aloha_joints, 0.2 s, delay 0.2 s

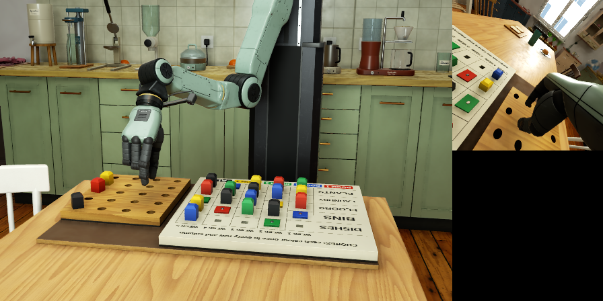R joints 28 22 87 19 -75 -30, 671 -218 100, 3 0 -100, 100 5 3, 18, tips 19 30 149, 20 82 150, 8 52 89, -13 48 79. Torso joints 648. Camera 1775 248 463, -94 -23 -25, -24 97 1
[0.485, 0.384, 1.521, 0.337, -1.313, -0.522, 0.16, 0.019, 0.030, 0.149, 0.020, 0.082, 0.150, 0.008, 0.052, 0.089, -0.013, 0.048, 0.079, 0.648]

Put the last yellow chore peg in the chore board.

[0.670, 0.395, 1.508, 0.416, -1.379, -0.670, 0.16, 0.019, 0.030, 0.149, 0.020, 0.082, 0.150, 0.007, 0.052, 0.090, -0.013, 0.048, 0.079, 0.648]
